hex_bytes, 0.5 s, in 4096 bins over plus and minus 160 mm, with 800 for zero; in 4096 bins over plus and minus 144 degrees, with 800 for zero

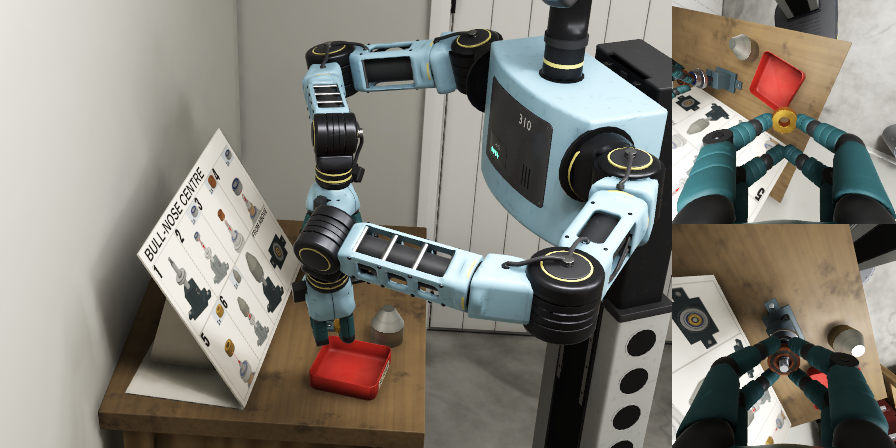R 11 985 1550, 0 100 0, 87 0 -50, 6, tips 19 -11 130, 19 12 131, -19 12 131, -19 -12 131. L 7 938 1274, 3 91 40, 21 39 -90, 18, tips 18 18 130, 19 -17 131, -19 -5 126, -19 6 127. Base. Camera 1108, 1 52 86, 100 -2 0

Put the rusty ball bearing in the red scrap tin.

7DE81D6C0800800800FFF800800800800800800800800800800800800800800800800800800F6A800800800800800800800800800800800800800800800
